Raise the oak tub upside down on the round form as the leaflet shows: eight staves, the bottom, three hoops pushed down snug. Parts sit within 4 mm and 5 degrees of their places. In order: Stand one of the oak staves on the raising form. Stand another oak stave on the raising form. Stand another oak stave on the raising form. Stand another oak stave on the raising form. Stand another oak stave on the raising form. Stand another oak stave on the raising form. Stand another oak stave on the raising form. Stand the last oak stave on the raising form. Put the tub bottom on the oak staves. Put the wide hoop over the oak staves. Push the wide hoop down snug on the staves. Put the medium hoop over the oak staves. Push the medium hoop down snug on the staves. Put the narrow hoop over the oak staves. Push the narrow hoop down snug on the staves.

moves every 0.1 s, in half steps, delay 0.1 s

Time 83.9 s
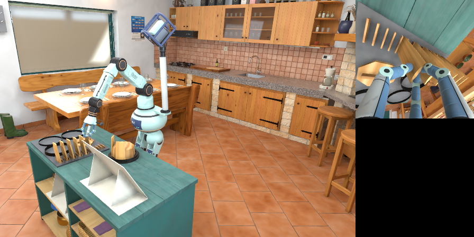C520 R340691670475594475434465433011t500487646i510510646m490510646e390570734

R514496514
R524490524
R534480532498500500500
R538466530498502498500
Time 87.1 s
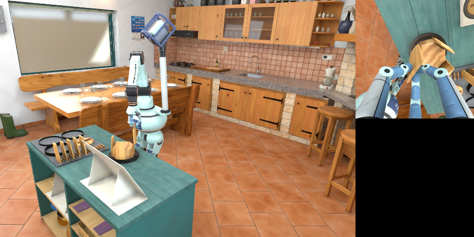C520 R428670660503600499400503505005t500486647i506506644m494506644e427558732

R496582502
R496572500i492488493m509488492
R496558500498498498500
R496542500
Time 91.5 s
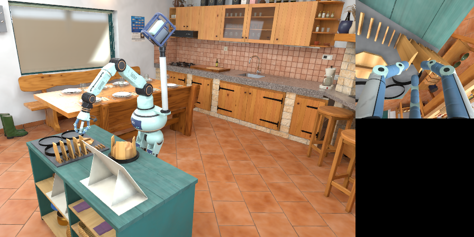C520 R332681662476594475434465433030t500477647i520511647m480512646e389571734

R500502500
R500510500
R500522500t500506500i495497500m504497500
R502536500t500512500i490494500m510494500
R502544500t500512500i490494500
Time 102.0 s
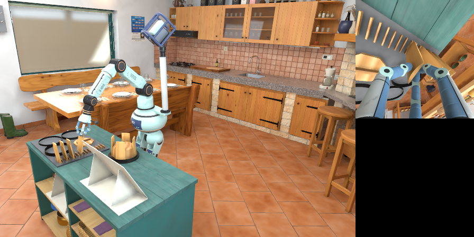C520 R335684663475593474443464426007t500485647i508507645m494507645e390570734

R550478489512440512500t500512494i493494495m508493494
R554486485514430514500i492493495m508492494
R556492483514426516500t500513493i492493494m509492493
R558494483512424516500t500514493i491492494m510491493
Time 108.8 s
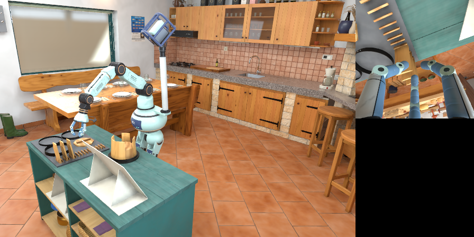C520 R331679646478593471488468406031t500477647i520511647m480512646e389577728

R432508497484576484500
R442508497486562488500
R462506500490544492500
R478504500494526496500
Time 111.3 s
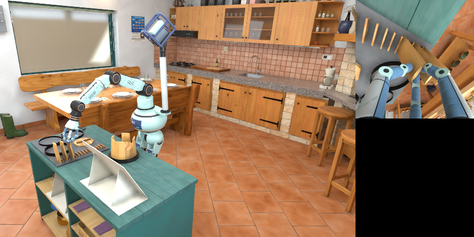C520 R317691647474593474435464434011t500486646i510509646m490510646e380591724

R534480534
R538466532498504500500
R542456526498508496500t500507497i495495496m504495497
R552442517494516492500
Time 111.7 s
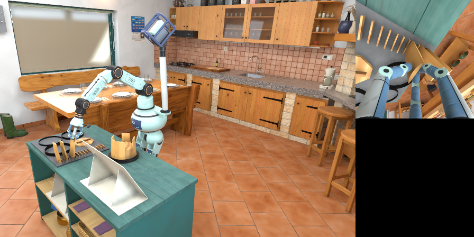C520 R325686653474593474433463435009t500485646i508507645m492507644e385579729

R564432505490528486500t500509496i494494496m505494497
R580426495488538480500t500510495i494494496m506494496
R592426491486544478500t500511495i493493496m506494496
R598428489486548476500t500512494i493493495m507494495
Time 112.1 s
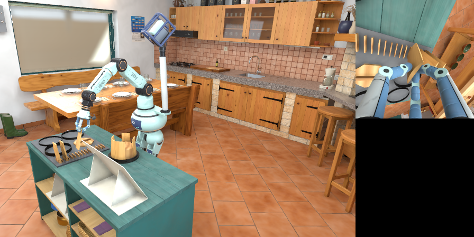C520 R340671654478593471417467456006t500485646i507507644m493506644e395565735

R600432487486548474500i492492494m508493495
R602438487486548474500t500513494i491492494
R604442487488548474500t500514493i490491493m509492494
R606448487492548474500
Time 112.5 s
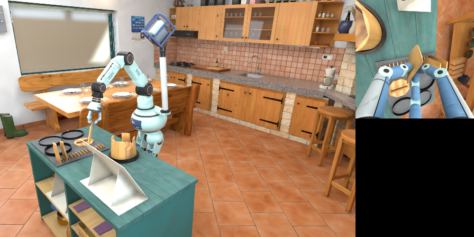C520 R360658652483593468403479488005t500486646i506506644m494506643e404558740

R610454485494548474500t500516492i489490492m511491493
R614468485504550474500
R616482483512550474500
R618492481518550476500
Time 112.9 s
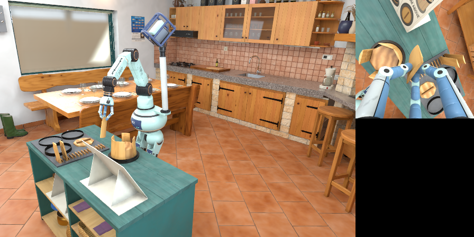C520 R384648649489595470403497525005t500486646i506506644m494506643e414552743

R618498481522550478500
R616500481524550480500
R606500485524546484500
R578500489518536490500
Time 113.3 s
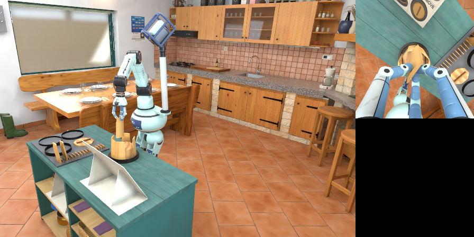C520 R413648645498599490423505564005t500486647i506506644m494506644e423558732

R552500493512524494500
R524500496506510496500
hold
R500500500500500498500
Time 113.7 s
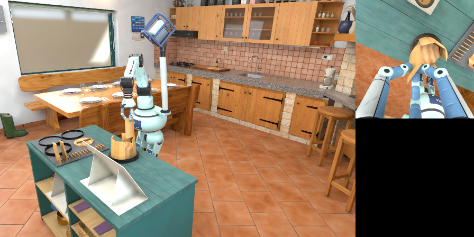C520 R423648644501600498434502575005t500486647i506506644m494506644e426561729

hold
R500504500
R498522500t500516491i490489492m509491492
R498544502498500500500
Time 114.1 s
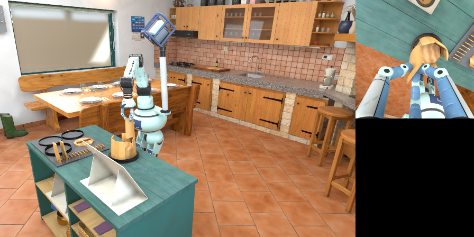C520 R423648644501600498434502575005t500486647i506506644m494506644e425562728

R498572502
R498590502
R498598502
R498594502498498502500
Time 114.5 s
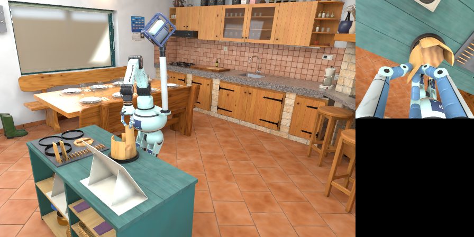C520 R422665644501600498434503575005t500486646i506506644m494506643e425566723

R496584506
R494566508498500500500
R494552506496500498500
R494540506
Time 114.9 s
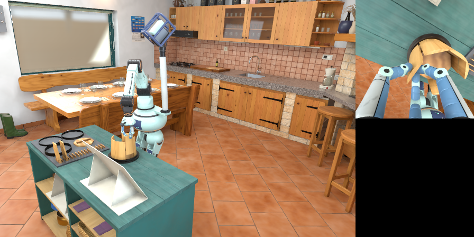C520 R421683645501600497433503574005t500486646i506506644m494506643e424572719

R494530506498500498500
R496528506i491489492m509490493
R498522504498500500500
R500514500498500500500
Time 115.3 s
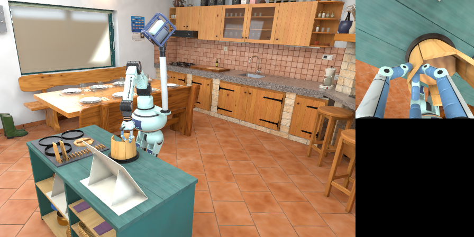C520 R420690646502600495433505574005t500486646i506506644m494506643e423574718

R500506500
hold
hold
Rt500508496i495494497m504495497
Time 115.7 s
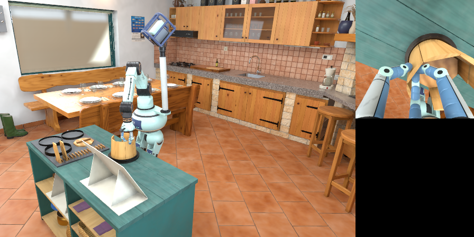C520 R420691646502600495433505574005t500486646i506506644m494506643e423574717

Rt500499500i499500500m501500500
Rt500498500i502501500m498501500
R500502500t500497500i503502500m497502500
hold
Ri502501500
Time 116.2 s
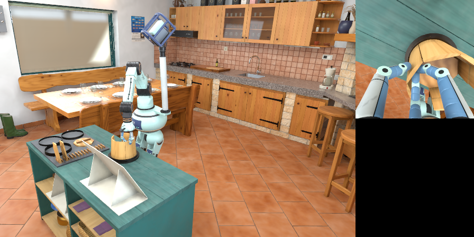C520 R420691646502600495433505574011t500482647i508508644m491508643e423574717

Ri503501501m498501501
Rt500499500i505501502m496501502
R500494500t500495500i509503502m491503502
R500484500i509503502m491503502
R494472500498498500500
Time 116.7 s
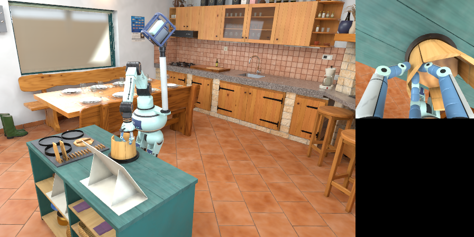C520 R420691646502600495433505574018t500480647i513509645m487509645e423574717

R480462500496492502500m496502501
R454462497490482506500i502501500
R424470495482468510500
R400480495478460516500
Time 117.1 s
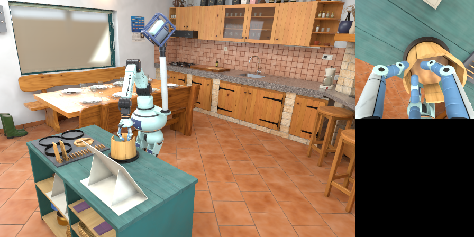C520 R413683646500599489426508566030t500477647i520512646m480512646e419568723

R384488495476454520500
R378492493478450522500
R378494493482452526500
R378494491488452526500
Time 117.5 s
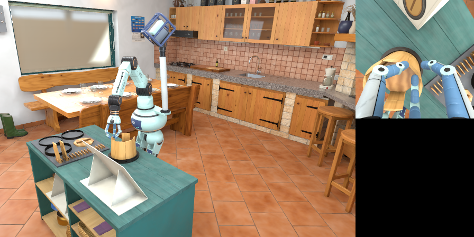C520 R388680644493595471406504535031t500477647i520512646m480512646e409566728

R378496491498452526500
R378498491506454526500
R378498489510454526500
R380500491512454524500
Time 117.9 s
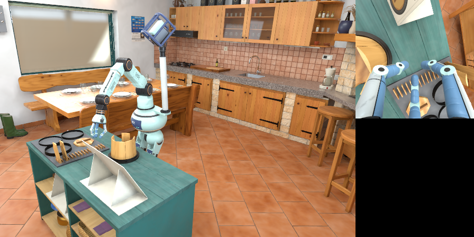C520 R364679642487593467401488504031t500477647i520512646m480512646e401570727

R378500491512454524500
R376500489512454524500
R378502489514454524500
R382506491514454524500
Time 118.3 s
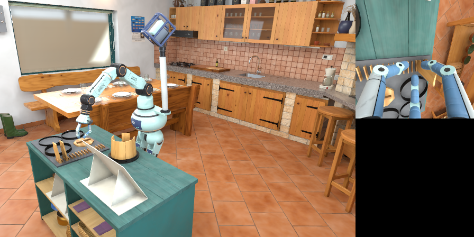C520 R333679640481594471412470464031t500477647i520512646m480512646e386585724

R390510491514458522500
R406510491512464518500
R432508493508474514500
R462504498504486508500
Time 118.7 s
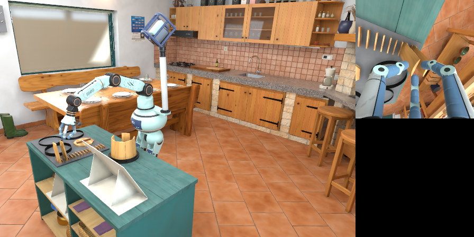C520 R311681638476593474431464437031t500477647i520512646m480512646e377603721

hold
R498500498
hold
hold
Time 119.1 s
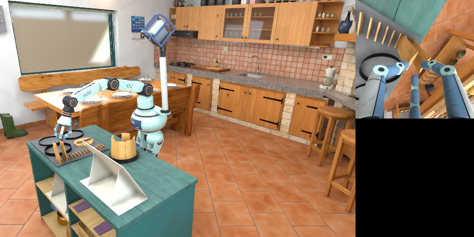C520 R308681638475593474434464434031t500477647i520512646m480512646e377605721

R500510498
R500522498500500502500t500506500i495497500m505497500
R500536498t500512500i490494500m510494500
R502544500t500512500i490494500m510494500
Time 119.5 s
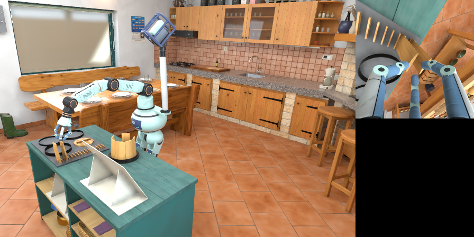C520 R308684638474593474435463434026t500480647i518511647m482511647e376607720

R500538500t500503499i497498499m503498499
R500528500t500505497i493495496m507495496
R500522500
hold
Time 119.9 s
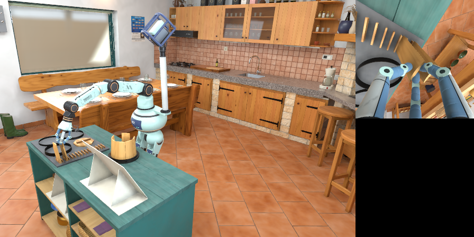C520 R308691638474593474435463434013t500486646i511510646m489510646e376610720

hold
hold
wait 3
R506502504
R514498512
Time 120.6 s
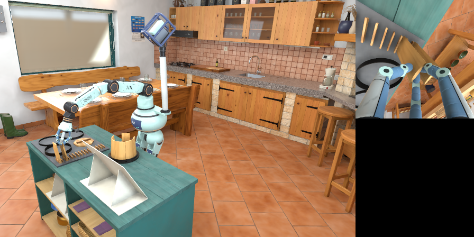C520 R308691638474593474435463434012t500487646i510510646m490510646e376608720

R526490524
R536482534
R540470538500498500500
R544462537502492502500t500507497i496495497m504495497
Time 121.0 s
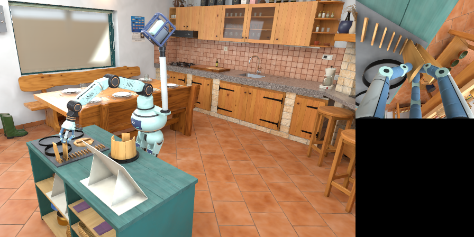C520 R314689644474593474435463434009t500485647i509508645m492508645e380593724

R560462537504478504500t500508496i495495497m505495497
R578466537508464504500t500509496m505494497
R594476541510450506500t500510495i494494496m505494496
R606484543512442510500t500511495m506494496
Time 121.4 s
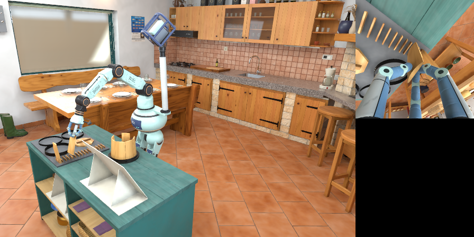C520 R326682651475593472447463423007t500485647i508507644m493507644e386579729

R611490545512438512500t500512494i493493495m507493495
R611494545512438510500
R611496545516438508500t500514493i492492494m508492494
R612498543524438504500t500515493i491492494m509491494
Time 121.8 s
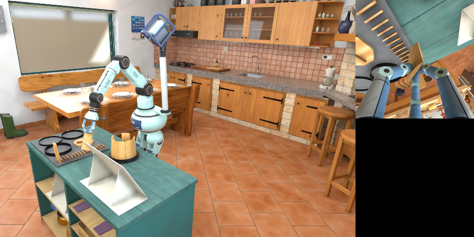C520 R350679660480593469491467406006t500486646i507507644m493507644e397564736

R612498541532436500500t500516492i490491493m510491493
R612500541536436498500i490490493m511490492
R608500539536438494500
R600500535534442490500
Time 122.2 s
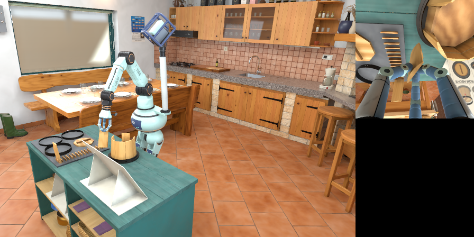C520 R378679672491598485542490410005t500486647i506506644m494506644e408557739

R576500527526456490500
R548500517516472494500
R524500508510486496500
hold
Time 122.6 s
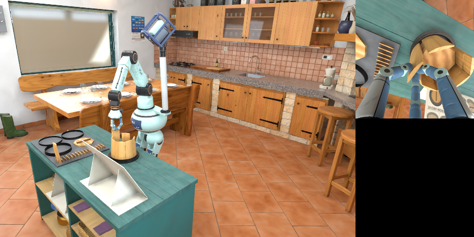C520 R393679677497600500566501425005t500486647i506506644m494506644e412556738

hold
hold
R502508496t500517491i491490493m510490492
R504516494
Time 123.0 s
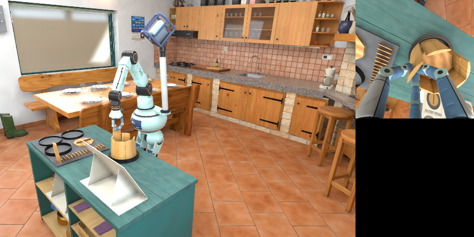C520 R393679677498600501566502425005t500486647i506506644m494506644e412557737

R506524492498498502500
R508528490498498504500
R508528492
R504526494500500502500
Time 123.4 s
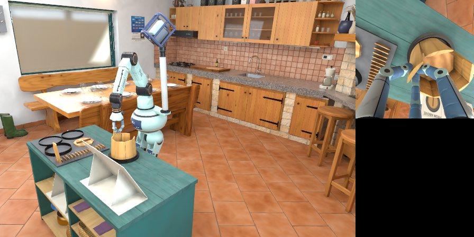C520 R395685675497600500567503426005t500486647i506506644m494506644e412560733

R502524496500500502500
R502522498500500502500i492489493m509489493
R502516498
R502512500
